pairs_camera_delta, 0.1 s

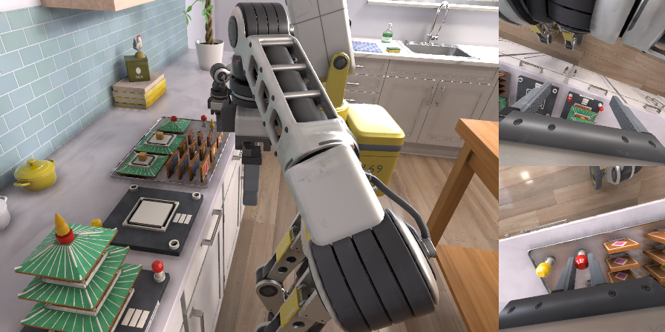R -112 -152 1235, -4 83 55, -15 54 -83, 23. L 2 11 498, -4 83 55, -2 55 -83, 110. Base. Camera 1516, 4 -83 -55

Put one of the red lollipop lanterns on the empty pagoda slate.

R: position x=+0 y=-3 z=-2 grip=-2 | base forward=+0 left=+0 turn_left=+0.0
